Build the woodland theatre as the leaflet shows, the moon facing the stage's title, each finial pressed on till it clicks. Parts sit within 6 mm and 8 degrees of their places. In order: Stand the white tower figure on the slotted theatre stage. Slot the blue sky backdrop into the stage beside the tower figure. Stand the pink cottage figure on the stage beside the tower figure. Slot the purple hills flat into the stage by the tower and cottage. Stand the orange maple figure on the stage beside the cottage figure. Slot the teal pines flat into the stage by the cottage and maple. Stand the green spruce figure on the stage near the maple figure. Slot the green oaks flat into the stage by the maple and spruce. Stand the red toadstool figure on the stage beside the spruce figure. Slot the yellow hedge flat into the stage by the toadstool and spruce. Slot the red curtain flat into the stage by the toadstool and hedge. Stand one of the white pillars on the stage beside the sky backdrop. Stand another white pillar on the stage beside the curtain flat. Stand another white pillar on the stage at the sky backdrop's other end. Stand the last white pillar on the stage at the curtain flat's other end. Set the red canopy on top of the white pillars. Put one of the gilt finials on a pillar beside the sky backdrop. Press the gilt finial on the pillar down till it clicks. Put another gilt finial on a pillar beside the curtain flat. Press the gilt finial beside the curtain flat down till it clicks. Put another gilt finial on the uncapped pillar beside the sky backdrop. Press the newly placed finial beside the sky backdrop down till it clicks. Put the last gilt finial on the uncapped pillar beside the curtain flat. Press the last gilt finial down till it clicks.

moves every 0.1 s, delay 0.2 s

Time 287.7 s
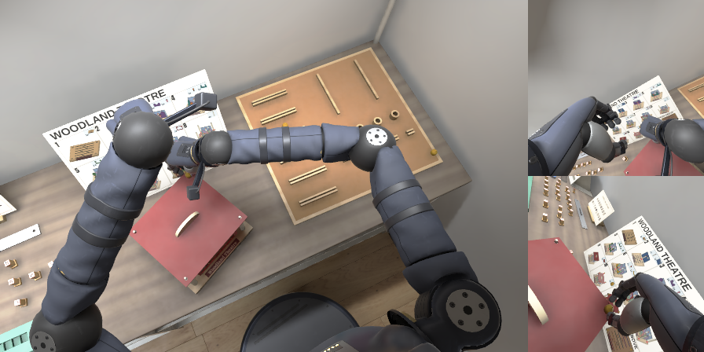C571 R451728335500600500406500534015t515532624i523563625m506562625r490540566l478539559e554676329 L450660326500600500557500418030t515476624i521431626m504431625r488430622l473428609e428650245

R500506499
hold
hold
hold
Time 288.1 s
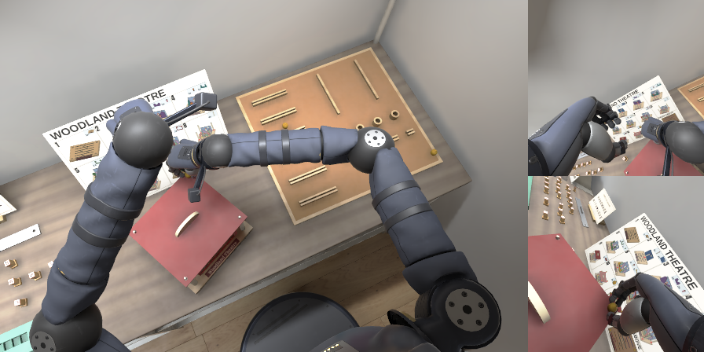C571 R451731335500600500406500534015t515532624i523563625m506562625r490540566l478539559e554678328 L450660326500600500557500418030t515476624i521431626m504431625r488430622l473428609e428650245

Rt500503500i500496500m500496500
hold
Ri500496500m500496500
Rt500501500i500500499m500500499
Rt501506498i500498499m500498499r500500499l500500499
Rt501511497i499496499m500496498r500500497l501500497
R500499500t502512496i499495499m500495498
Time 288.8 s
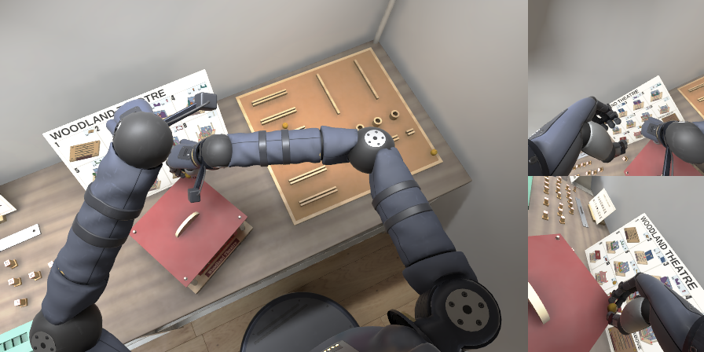C571 R451731335500600500406500534013t515532624i524560625m506560625r490540566l478539559e554678328 L450660326500600500557500418030t515476624i521431626m504431625r488430622l473428609e428650245

R500498500t501511497i499494498m500495498r500500497
R500497500m500494498r500500497l501500498
R500496500l501500498
Ri499494498r500500497l500500498
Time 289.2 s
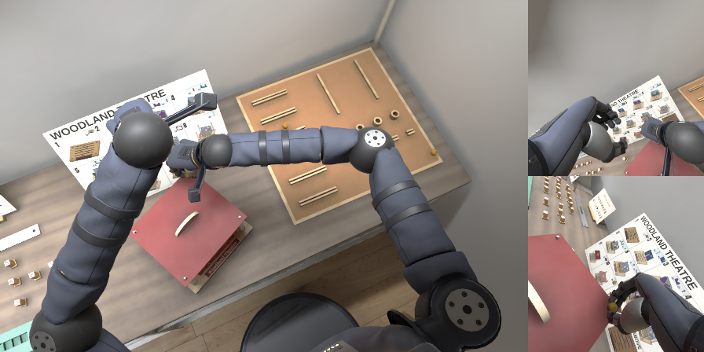C571 R451731335500600500406500534010t515534624i524560625m507559625r491540562l479539557e554677328 L450660326500600500557500418030t515476624i521431626m504431625r488430622l473428609e428650245

R500498500m499495498r499500497l500500498
hold
Rr500501498l500501498
hold
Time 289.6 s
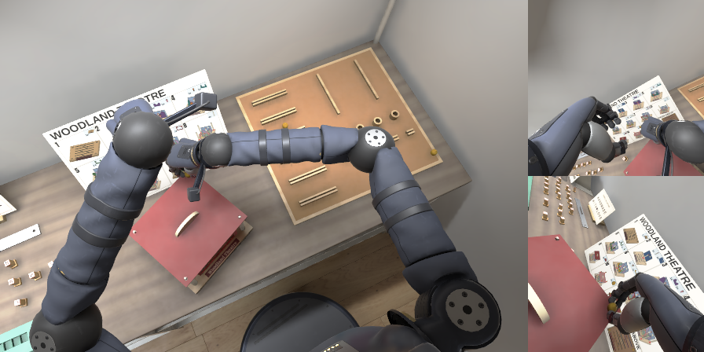C571 R451730335500600500406500534010t515534624i524560625m507559625r491540559l479539554e554677328 L450660326500600500557500418030t515476624i521431626m504431625r488430622l473428609e428650245

hold
R500501499t501511497r499501499l500501499
R500502499
R500503499
R500503500t501508498i499495499m500497499r500501499
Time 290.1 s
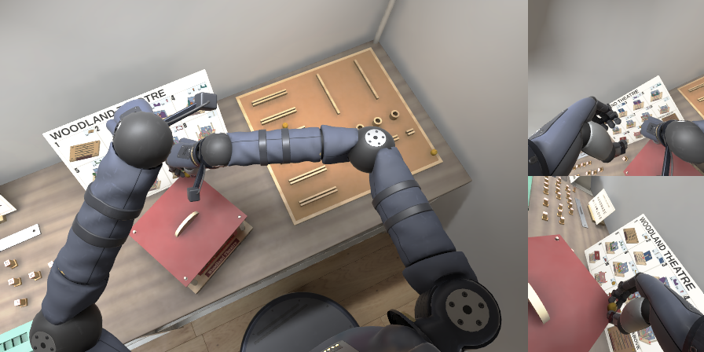C571 R451730335500600500406500534009t515534624i524560625m506558625r490541557l478541552e554677328 L450660326500600500557500418030t515476624i521431626m504431625r488430622l473428609e428650245

Rt500503499i500498499m500499499r501500500
Rt500499500i500501500m500501500
Rt500498500i500502500m500502500r500499501
Rt500497500i500503500m500503500
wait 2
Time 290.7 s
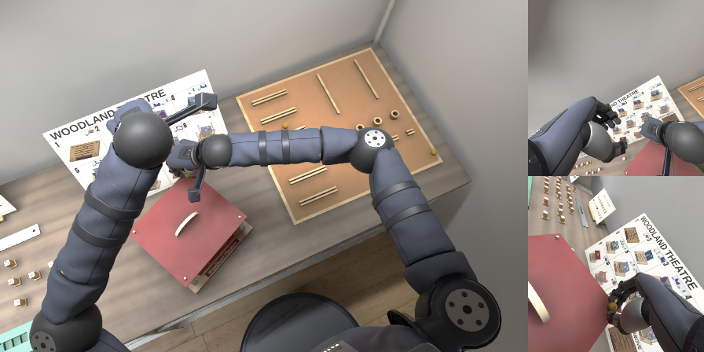C571 R451731335500600500406500534014t515532624i524562625m506560625r490541557l478541552e554678328 L450660326500600500557500418030t515476624i521431626m504431625r488430622l473428609e428650245

Rm500502500r500500503l500500502
Ri499500500m500502500r500500504l500499503
hold
Rt500499500l501498504
Rr500500502
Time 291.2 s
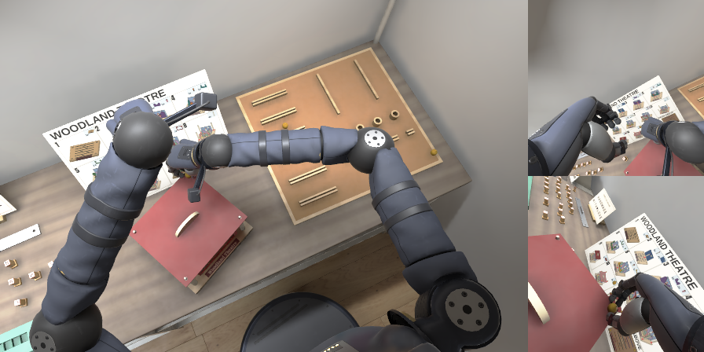C571 R451731335500600500406500534017t515531624i524563625m506563625r490541560l478540554e554678328 L450660326500600500557500418030t515476624i521431626m504431625r488430622l473428609e428650245

Rr500500502l501499503
R500499500r500500502l500500502
R500494500r500500502l500500502
R500486500i500501500m500501500r500500502
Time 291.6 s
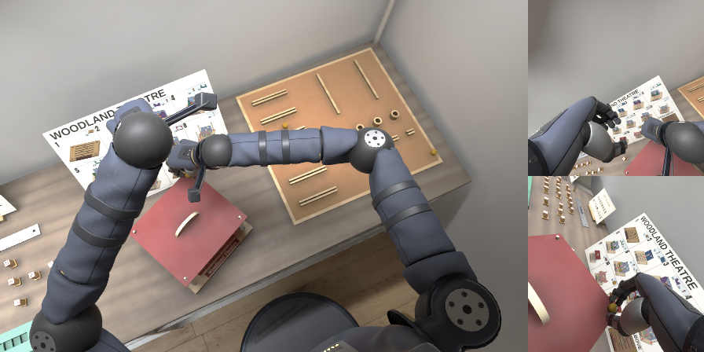C571 R451731335500600500406500534018t515530624i524563625m506563625r490541563l479539557e554678328 L450660326500600500557500418030t515476624i521431626m504431625r488430622l473428609e428650245

R500475500r500500502
R503469501e503483503
R516481512500498500500e516487506
R530500524500497500500
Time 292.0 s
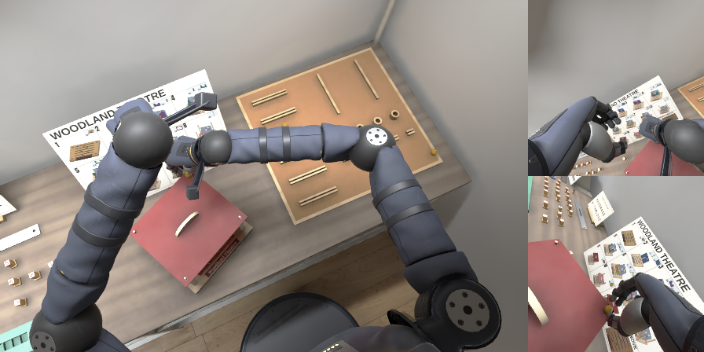C571 R451723335500600500406500534019t515530624i524564625m506564625r490541565l479539559e555673329 L450660326500600500557500418030t515476624i521431626m504431625r488430622l473428609e428651245

R538512531500496500500
R540516532500495500500
R540518531500495500500
R539518530500496500500
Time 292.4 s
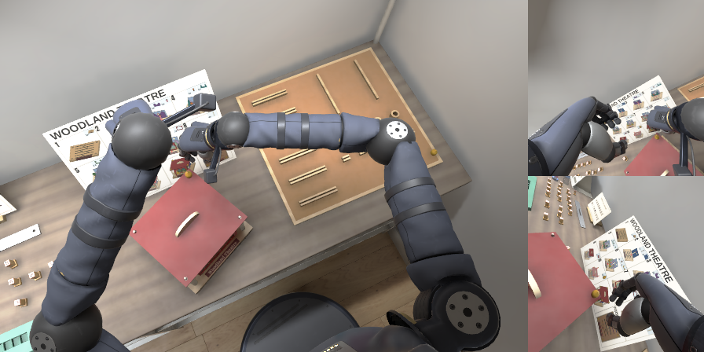C571 R461722344500600501405500530019t515530624i524564625m506564625r490541566l479539559e565673331 L450660326500600500557500418030t515476624i521431626m504431625r488430622l473428609e428651245

R538518530500496500500e530506499
R538518531500496500500
R539518531500495500500
R539518531500495500500
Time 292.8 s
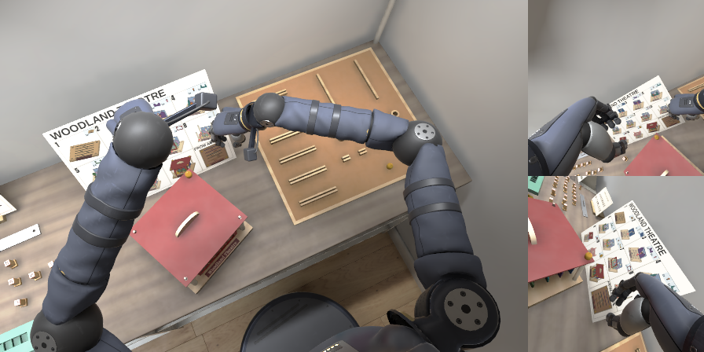C571 R479730357500600501403500523019t515530624i524564625m506564625r490541566l479539559e579678332 L450660326500600500557500418030t515476624i521431626m504431625r488430622l473428609e428651245

R539518531500496500500
R539518531500496499500
R539518531500495499500
R537518530500495500500e504506498
